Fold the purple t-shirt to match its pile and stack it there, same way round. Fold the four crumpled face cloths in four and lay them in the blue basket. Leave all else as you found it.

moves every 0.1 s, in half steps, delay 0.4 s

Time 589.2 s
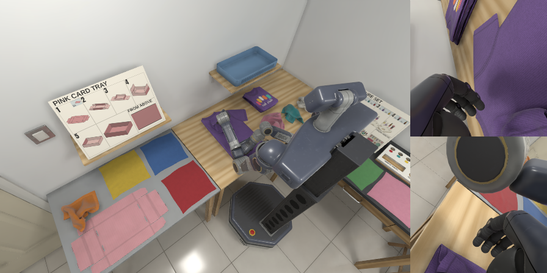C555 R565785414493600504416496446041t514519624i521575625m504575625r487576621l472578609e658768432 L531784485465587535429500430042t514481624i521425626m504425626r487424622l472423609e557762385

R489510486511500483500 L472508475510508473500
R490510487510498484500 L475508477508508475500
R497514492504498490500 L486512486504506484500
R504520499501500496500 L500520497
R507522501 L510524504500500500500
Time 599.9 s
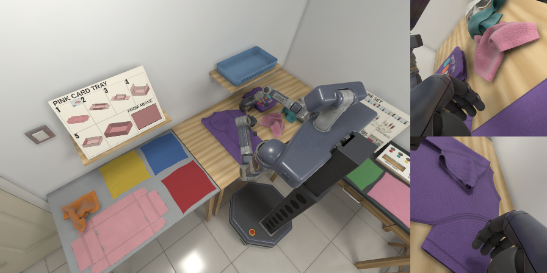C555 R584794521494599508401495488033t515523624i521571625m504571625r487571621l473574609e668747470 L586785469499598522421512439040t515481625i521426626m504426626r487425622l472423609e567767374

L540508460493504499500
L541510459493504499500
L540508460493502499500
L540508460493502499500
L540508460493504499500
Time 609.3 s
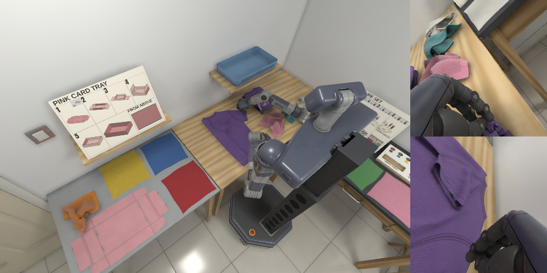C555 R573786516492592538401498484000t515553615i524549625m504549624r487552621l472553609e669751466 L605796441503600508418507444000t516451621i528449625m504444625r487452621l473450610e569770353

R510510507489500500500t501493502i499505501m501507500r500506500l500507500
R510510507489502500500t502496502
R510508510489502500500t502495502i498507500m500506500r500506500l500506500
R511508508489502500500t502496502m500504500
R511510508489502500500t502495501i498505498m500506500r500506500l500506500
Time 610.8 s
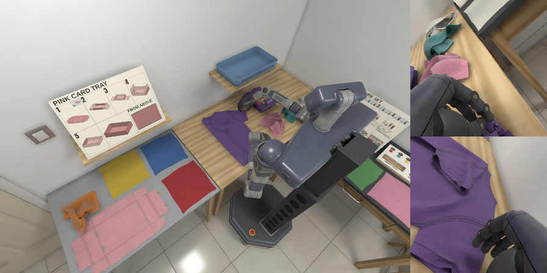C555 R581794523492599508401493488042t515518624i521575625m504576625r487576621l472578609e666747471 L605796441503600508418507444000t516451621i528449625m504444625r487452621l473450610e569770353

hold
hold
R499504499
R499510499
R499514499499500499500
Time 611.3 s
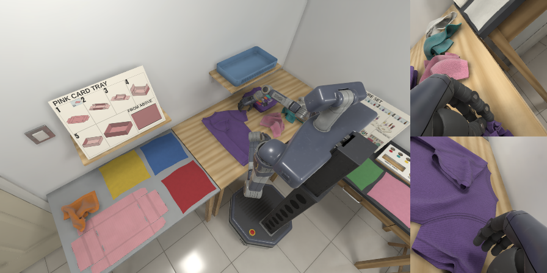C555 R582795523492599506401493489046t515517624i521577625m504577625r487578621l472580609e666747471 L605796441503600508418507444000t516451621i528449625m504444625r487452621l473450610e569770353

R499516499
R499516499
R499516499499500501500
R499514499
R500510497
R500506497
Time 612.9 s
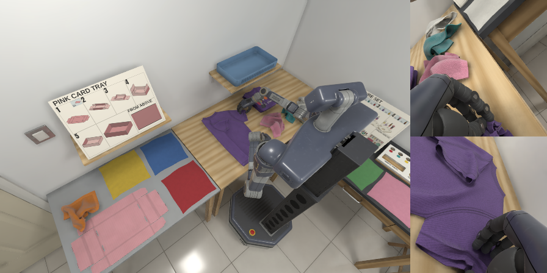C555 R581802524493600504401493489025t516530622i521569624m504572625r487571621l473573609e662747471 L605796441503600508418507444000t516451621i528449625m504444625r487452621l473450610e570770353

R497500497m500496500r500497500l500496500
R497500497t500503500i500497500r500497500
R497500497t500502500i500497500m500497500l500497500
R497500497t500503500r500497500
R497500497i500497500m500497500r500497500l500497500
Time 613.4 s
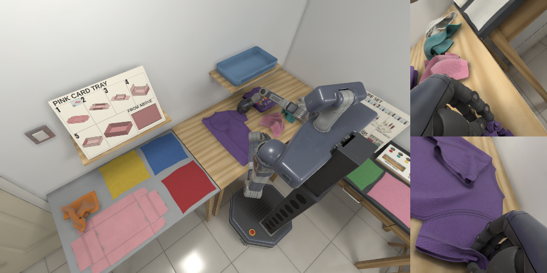C555 R580802523492600504401493489011t516538621i521562624m504565624r487564621l472566609e662747471 L605796441503600508418507444000t516451621i528449625m504444625r487452621l473450610e569770353

R497500497t500503500
R497500497501500501500t500503499i500497500m500497500r500498500l500498500
R497500497t500504499i500497500m500497500r500498500l501498500
R497500497t500504499r500497500l501497500
R496502499t500505499i500497499m500498500
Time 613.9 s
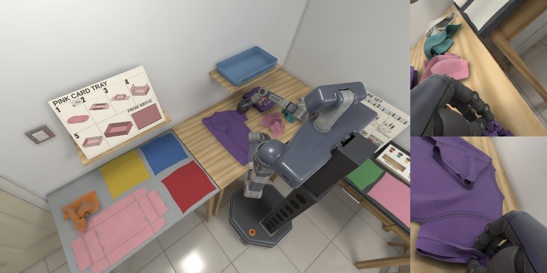C555 R579802523492600504401492489005t516540621i521559624m504562624r487560621l472562609e661747471 L605796441503600508418507444000t516451621i528449625m504444625r487452621l473450610e569770353

R496502499i500496499m500498500r500498500l500498500
R497502497t500506498m500498500r500498500l500498500
R496502496499500501500
R496502496i500496499m500498500
R497502497t500507498r500499500l500499500
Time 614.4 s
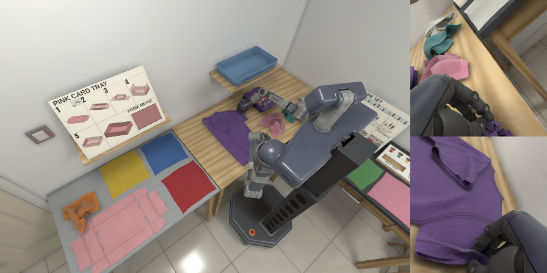C555 R578802523491599505401492489002t516541622i521557624m504559624r487557621l473559609e661747471 L605796441503600508418507444000t516451621i528449625m504444625r487452621l473450610e569770353

R497502497
Ri500496499r500499500l500499500
Ri500495499m500498500r500499500l500499500
Rt501507498
Rm500498499r500499500l500499500
Rt501508497i499495498m500498499r500499500l500499500
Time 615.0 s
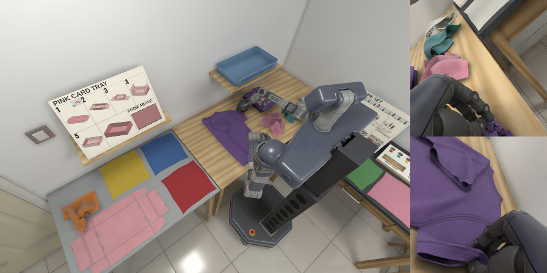C555 R577802523490599504401491489000t516541622i521556624m504556625r487554621l473556609e660747472 L605796441503600508418507444000t516451621i528449625m504444625r487452621l473450610e569770353

Rt500509497i499494498
Rr500499500l500499500
hold
Rm501498499
R499500496501498499500
R496488493510498499500e513500499 L497496497501500501500
R490472487518498499500e523502494 L497492497503498503500
R487462484523500500500 L497490494
R486460483524498501500 L499490493
R484462482523498500500 L496492493
R483464483523498500500 L493492496501500499500
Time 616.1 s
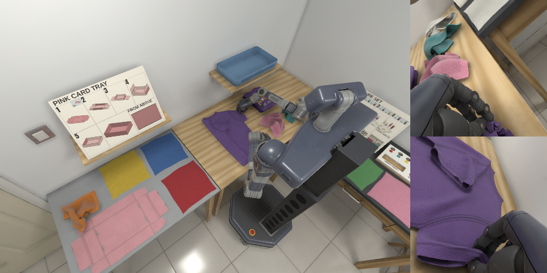C555 R576799522491599511401492488000t516542623i520556625m504556624r487552621l472554609e663748471 L604795441502600509418507443000t516451621i528449625m504444625r487452621l473450610e569770352

R482466482523496500500 L493492496
R482468479523496500500 L494494494501500499500
R480468480523496500500 L494494494
R479470479523494500500 L494494494501500499500
R477474477523494500500 L494494494
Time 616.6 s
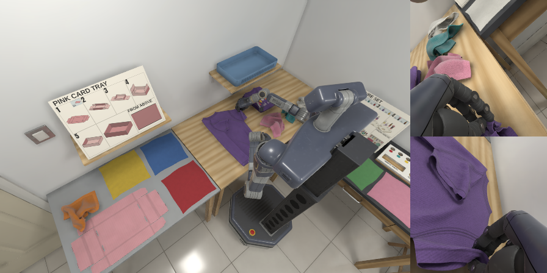C555 R571789519490594532401495484000t516542623i520556625m504556624r487552621l472554609e666750468 L603793440502599510418507443000t516451621i528449625m504444625r487452621l473450610e570770352

R477476477523496500500 L494494492500500497500
R477478477523494500500 L493496493
R477480477521494499500e493500501 L493496493501500499500
R475486477516494499500e489496508 L494496494
R473486479508492497500e483492511 L493498493501500499500
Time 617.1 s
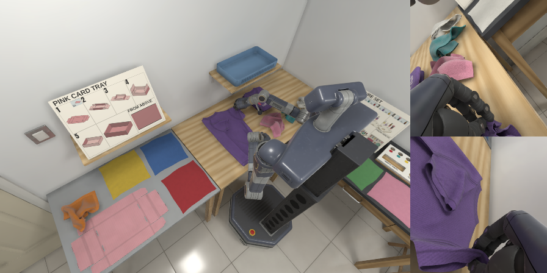C555 R565781514489585551402499479000t516542623i520557625m504556624r487552621l472554609e666751466 L602791439504599511418509443000t516451621i528449625m504444625r487452621l473450610e570770350

R475488480504492496500e480490514 L493500493503500497500
R476490479503494494500e479488516 L493500493
R475496477503494494500 L493500493501500499500
R473498479501494496500 L493500493
R476500479501494496500 L493502493501500499500
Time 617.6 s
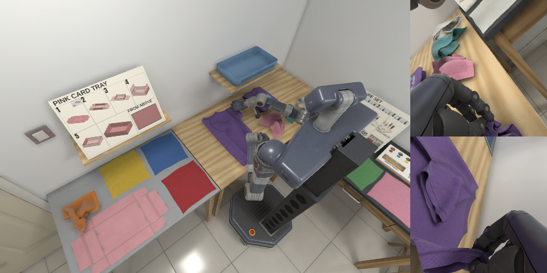C555 R558777509487579560404504473000t516542623i520557625m504556624r487552621l472554609e662750468 L600791438505599512418511444000t516451621i528449625m504444625r487452621l473450610e570769348

R476502479501494496500 L493502493501500499500
R476506479503494494500 L493502493501500499500
R475510480503494494500 L493504496501500499500
R475512480501494496500 L493504496501500499500
R477514480501494496500 L494506494501500499500
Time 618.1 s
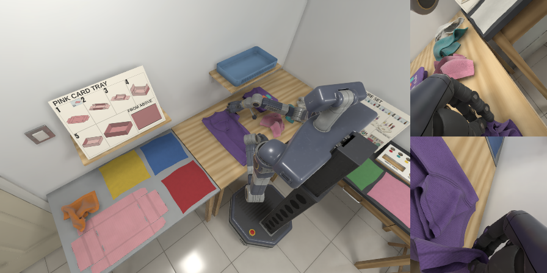C555 R552777504487578561406509468000t516542623i520557625m504556624r487552621l472554609e656748471 L598791437506599513418513444000t516451621i528449625m504444625r487452621l473450610e571769346

R479516482501494496500 L496506493501500499500
R480520483501494496500 L496506493
R482522482503494497500 L494506494501500499500
R482524482503494497500 L494508494
R482526484501494496500 L494508494501500499500
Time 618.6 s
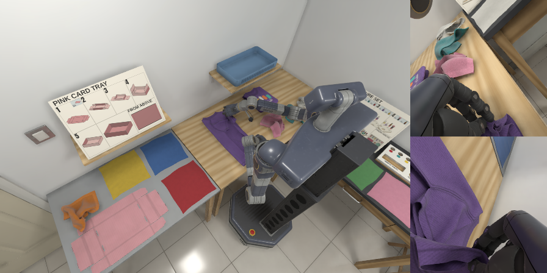C555 R545780500488578561408514463000t516542623i520557625m504556624r487552621l472554609e650747472 L596793436508599514419515444000t516451621i528449625m504444625r487452621l473450610e572769343

R483528486 L496508496
R486530486501496499500 L496508496
R487532487501496499500 L497508494501500499500
R489532489501496499500 L499508496
R490528490501498499500 L497508497
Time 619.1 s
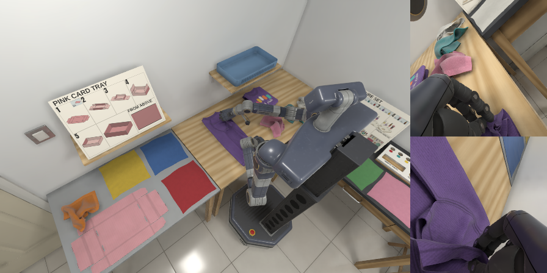C555 R539788495487577562411519459000t516542623i520557625m504556624r487552621l472554609e645747472 L594795434509598515419516444000t516451621i528449625m504444625r487452621l473450610e572768341

R494518494
hold
R501498499
hold
hold
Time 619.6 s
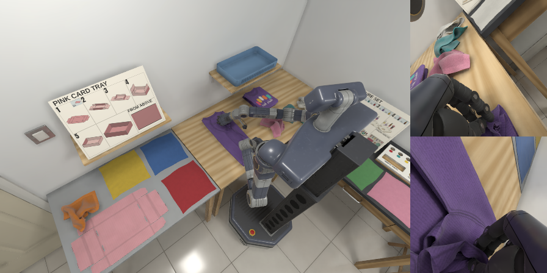C555 R536796493487577562412520457000t516542622i520557625m504556624r487552621l472554609e641748470 L594797434510598516419517444000t516451621i528449625m504444625r487452621l473450610e573768340

hold
L501500499
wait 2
R496498496496498501500 L506500500499500501500t503482491i492512495m501510496
R490498493492498503500 L507500501496500504500t502486494i492510496m501509497
R489498492490498504500 L506502503496500504500t502488495i493510496m501508497
R489498492490496504500 L506502503497500506500t503490496l500501500
R490500490489496506500 L507502501496500507500t504492497i498511496r500501500
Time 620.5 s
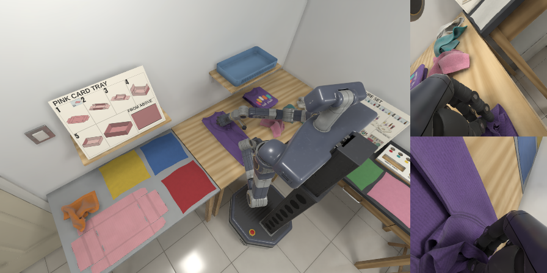C555 R536796492486578561412519456000t516542622i520557625m504556624r487552621l472554609e641748470 L594797434509598515419516444000t515451621i525448625m504444626r487452621l473450610e573768340

R490500490489498506500e497494506 L507500501496500507500t504493497m500508496
R492500492490498504500 L506500503497500506500i499510496
R490498493492498506500t501507497i500494498 L507500504497500506500t504494498
R494498494493498504500t500505498i500495498 Lt504498499i499507497m501506497r500498500l499498500
R500498497496500504500i500495499m500499500 L501498499497500503500t503506502i499500499m501502498r500493501l500495500
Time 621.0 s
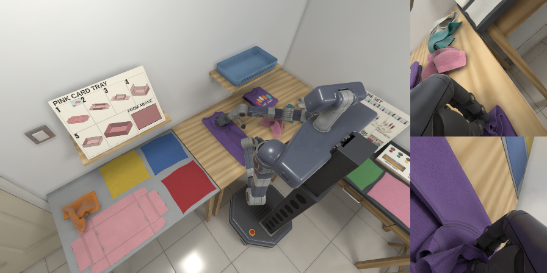C555 R532796490481583552413510452000t516542622i520557625m504556624r487552621l472554609e640747471 L595798435503599511418509444000t512451621i522447626m503443627r487453621l473451610e572769343

R503496500497500503500t500502499i500497499m499500500r500501500l500501500 Lt503514503i499494499m501498498r500493500l500490500
R503496500497500503500t499495501i500502500m500504501r500507500l500506500 L501496499499500501500t503513504i499495500m501499499r501492500l500492500
R503498500497500503500t499491502i500505500m500506501r500508500l499509500 L501496499499500501500t504515502i499491499m501495499r501492499l500491500
R503498500497500503500t499490502i500506501r500509500l500506500 L501498499499500501500t501507501i500495500r500492500
R503498500497500503500t500491501i500506500m500506500r500507500l500507500 L500498497499500501500t500506500i500494500m500494500r500492500l500493500
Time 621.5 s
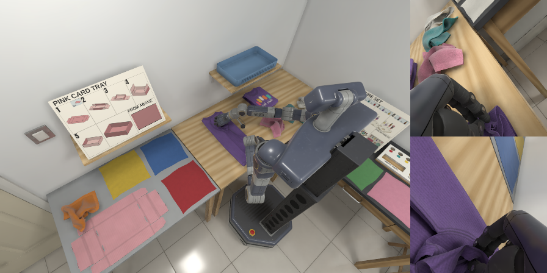C555 R531796489478585548413505451000t516541622i521556625m504556625r487553621l472555609e640747471 L596798435501600508418505443001t514460623i521444625m504443625r487447621l473444610e571769345

R503498500497500503500m500503500 L500498497497500503500r500494501l500494500
R503496500497500503500t500495500i500505500m500505500r500505500l500507500 Lt500504500i500495500m500495500r500494500l500494500
R503496500497500503500 L501498499499500501500
R501498499497500503500t500495500i500505500m500505500r500505500l500506500 L501496499499500501500t500505500i500495500m500495500r500495500l500495500
R501498499497500503500l500503500 L500496500499500501500
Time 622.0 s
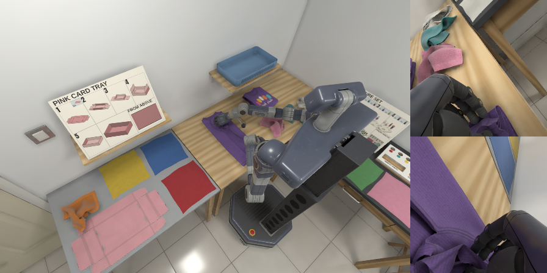C555 R532796490476586545413501451019t515530624i521563625m504564625r487564621l472565609e642747470 L596797435499600507418503443019t515470624i521436625m504436625r488436621l472435610e571769347

R503498500497500503500t500495500i500505500m500505500r500505500l500505500 L499496499497500503500t500505500i500496500m500495500r500495500l500495500
R504496499497500503500 L500496497497500503500t500504500i500497500
R511490500492498506500t500497500i500503500m500503500r500503500l500503500 L504492499496500504500i500497500m500497500l500497500
R518484504487496507500t500497500i500502500m500502500r500502500l500502500 L507486499494500508500t500503500i500497500m500498500r500498500l500498500
R523484508484496507500r500502500 L508484500493500510500i500498500
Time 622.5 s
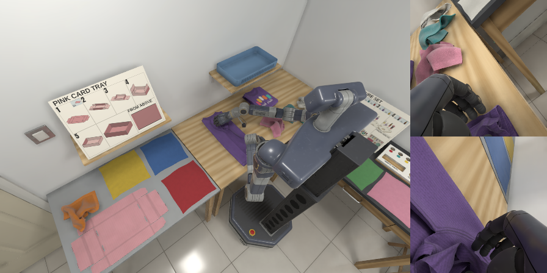C555 R532796490473586543413497451032t515524624i521571625m504571625r487571621l472573609e643748470 L595796435497600504418500443032t515477624i521430625m504429625r488429621l472427610e570769348

R523482506484496507500t500498500i500502500m500502500r500502500l501502500 L508484500494500508500t500502500m500498500r500498500l500498500
R523482506484496507500 L507484499494500508500i500499500m500499500
R521482504483498508500t500498500i500502500m500502500r500502500l500502500 L507482499494500511500t500502500i500499500m500498500r500498500l500498500
R521484504484498510500 L507482499493500510500m500499500
R520484506487496507500e516500501 L507484499494500508500t500501500i500499500
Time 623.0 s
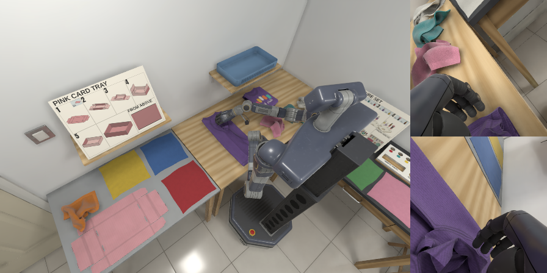C555 R536792491467589532415486449038t515520624i521573625m504573625r487574621l472576609e648749470 L597793435491600500418492443039t515480624i521426625m504426625r488426621l472424610e570770353

R511488503493498504500 L504490499497500506500
hold
hold
hold
R503500500494512497500
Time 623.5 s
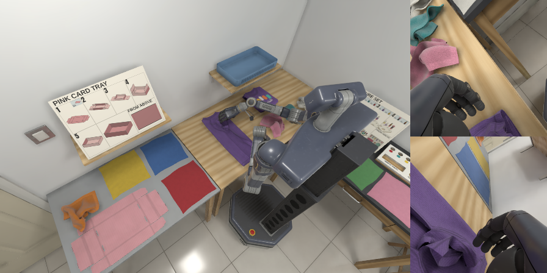C555 R541788492460589520418474450042t514519624i521575625m504575625r487576621l472578609e653750469 L598789435482598495419482444042t515481624i521425625m504425625r488424621l472423610e569770360

R506500503490526496500t501499500i500501500m500501500r500501500l500501500 L501502499
R508498503490532496500
R507496501490532496500i500501500m500501500l500502500 L500502500
R504498501490532496500t500499500i500501500 L499502499
R506498503490532496500t500499500i500501500m500501500r500501500 L499502499
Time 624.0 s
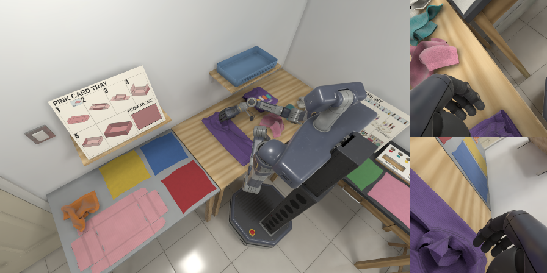C555 R542788493464591520411474462042t515518624i521576625m504576626r487576621l472578609e654751468 L598790435483598495419483444042t515481624i521425625m504425625r488424621l472423610e569770360

R506498503490530496500 L499502499
R507498504490530496500t500498500i500501500m500501500l500501500 L499502499499500501500
R506498503490532496500
R506498503490532496500i500501500m500501500r500501500 L501502499
R506498503492532497500i500501500e492508489
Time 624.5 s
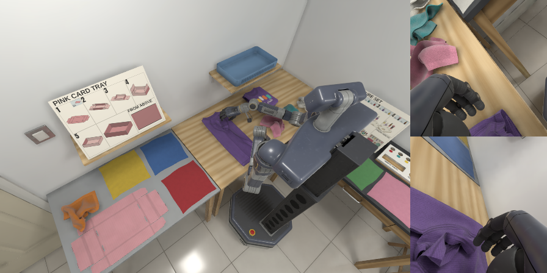C555 R543788494473594521404475489045t515517624i521577625m504577626r487577621l472579610e655754465 L598790435482598495419483444042t515481624i521425625m504425625r488424621l472423610e569770360

R507498504490532496500t500499500i500501500m500501500r500502500l500501500 L500502497
R506498503490532496500i500501500 L499502499
R506498503490532496500t500499500i500501500m500501500
R507498504490532496500i500501500 L500500500
R507498504490530496500t500499500i500501500m500501500r500501500l501501500 L500502500
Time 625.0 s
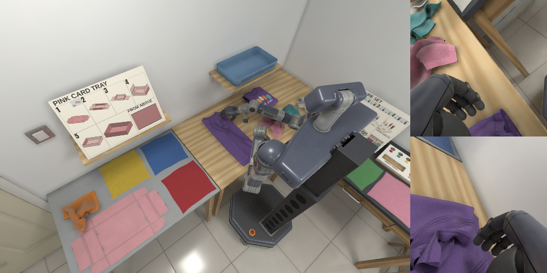C555 R546788496484597518405480524048t515515624i521578625m504578626r487579621l472581610e653757461 L598791435482598494419482444042t515481624i521425625m504425625r488424621l472423610e569770360

R506498503490530496500i500501500
R504498504490532496500t500498500i500501500m500501500l500502500
R506498506490532496500t500499500i500501500 L499502499
R507498504490530496500t500499500i500501500m500502500r500501500
R507498504492530494500t500499500i500501500
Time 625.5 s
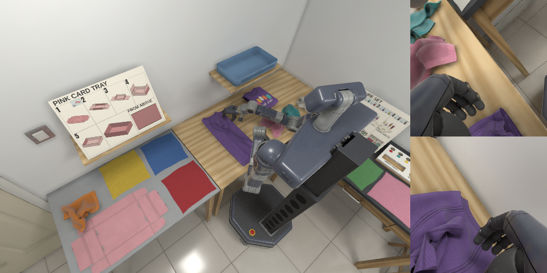C555 R547788497491599512414486549050t515515624i521579625m504579626r487580621l473582610e649758458 L598792435482598494419482444042t515481624i521425625m504425625r488424621l472423610e569770360

R507498504492532494500i500501500r500502500l500501500 L501500499499500501500
R507498504490532496500i500501500 L500502500
R507502504492528497500 L499504499
R503510500494518497500 L497508497
R499520496 L497512494
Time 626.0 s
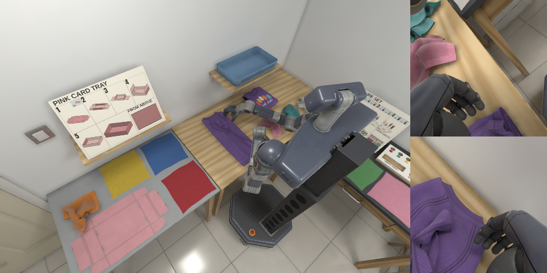C555 R549788498498600505433495574053t515513624i521580625m504581626r487581621l472583610e643757459 L597792435482598493419481444042t515481624i521425625m504425625r488424621l472423610e569770360

R499526496 L497512494
R497526494 L496512496
R497526494 L496514496
R496524493 L496514496
R490516487e496496501 L494508494
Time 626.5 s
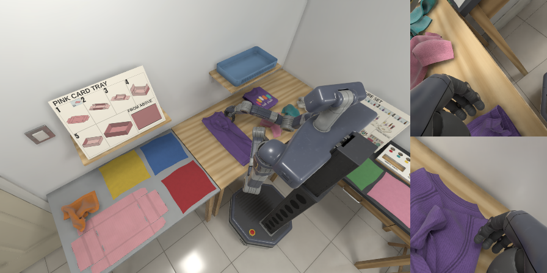C555 R550792498500600500444500583053t515513624i521581625m504581626r487582621l472584610e640757458 L597794435481598493419481444042t515481624i521425625m504425625r488424621l472423610e569770358

R483504486 L493502493
R479498484 L493500493
R479498484 L493502493
R479498484 L493502493
R480498483 L493500493
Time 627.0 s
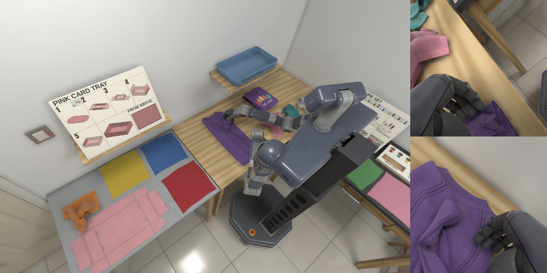C555 R547797496500600500443500582053t515513624i521581625m504581626r487582621l472584610e639757458 L595797434481598493419481444042t515481624i521425625m504425625r488424621l472423610e569770356

R480500483 L493500493
R479500484 L493502493
R477498483 L487502490
R476498482 L483500486
R475500483 L482498484
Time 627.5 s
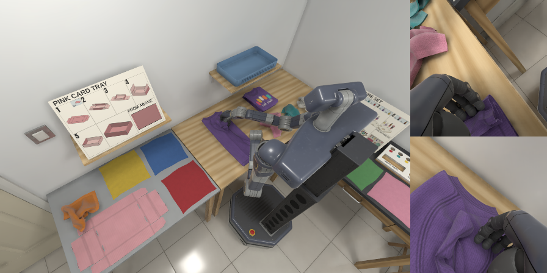C555 R541797492500600500444500583053t515513624i521581625m504581626r487582621l472584610e634755458 L592798432481598493419481444042t515481624i521425625m504425625r488424621l472423610e569770354

R476498484 L480498483
R476498484 L480500483
R475498483 L482500484
R476498484 L482500484
R477498483 L480500483
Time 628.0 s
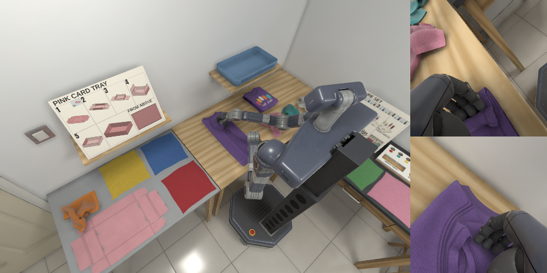C555 R534797488500600500444500583053t515513624i521581625m504581626r487582621l472584610e628753458 L587798429482598493419481444042t515481624i521425625m504425625r488424621l472423610e570769350

R476500482 L482500484
R476498484 L482500484
R476498484 L480500483
R476496484 L482498484
R484484490 L486484492
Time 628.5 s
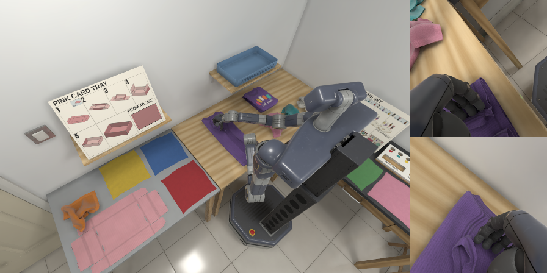C555 R527798483500600500444500583053t515513624i521581625m504581626r487582621l472584610e622750457 L582798425481598493419481444042t515481624i521425625m504425625r488424621l472423610e571769346

R494470497 L490466496
R497462500e496488513 L493458499
R499464501 L494460497
R499464501 L493460499
R497466500 L493462499
